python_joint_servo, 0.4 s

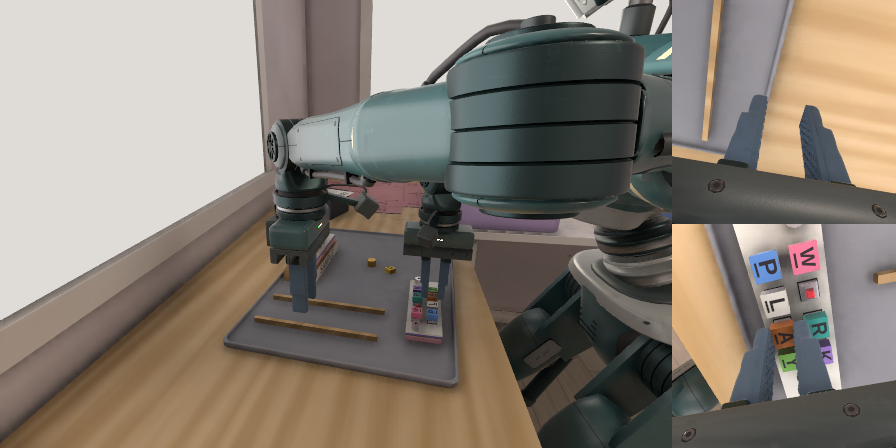R joints 80 11 -100 118 -105 84 26, 274 22 56, 0 1 -100, 99 -12 0, 17. L joints 94 41 -100 98 -88 82 51, 474 177 122, 0 0 -100, 12 99 0, 28. Torso joints 344. Base. Camera 376 629 390, 11 -94 -33, -99 -12 0
right.servo_j([1.388, 0.187, -1.752, 2.059, -1.833, 1.463, 0.447])
right.gripper.move(0.017)
left.servo_j([1.638, 0.710, -1.751, 1.719, -1.540, 1.433, 0.887])
left.gripper.move(0.028)
torso.move(0.344)
base.move(0.000, 0.000, 0.000)

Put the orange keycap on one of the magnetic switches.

right.servo_j([1.387, 0.188, -1.753, 2.060, -1.836, 1.462, 0.447])
right.gripper.move(0.032)
